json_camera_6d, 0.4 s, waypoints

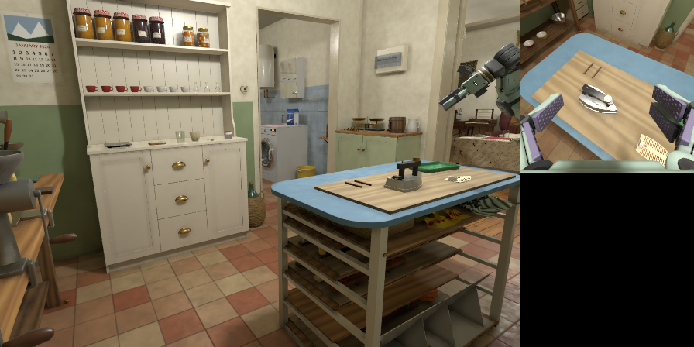R 703 -255 1149, -64 59 50, 48 -20 85, 120. Base. Camera 1129, -3 -98 -22
{"arm": {"position": [0.703, -0.255, 1.149], "rotation": [-0.602, -0.784, 0.153, 0.482, -0.205, 0.852], "gripper": 0.120}, "base": [0.000, 0.000, 0.000]}

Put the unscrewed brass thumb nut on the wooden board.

{"arm": {"position": [0.702, -0.255, 1.149], "rotation": [-0.601, -0.785, 0.152, 0.481, -0.204, 0.853], "gripper": 0.120}, "base": [0.004, 0.007, 0.000]}
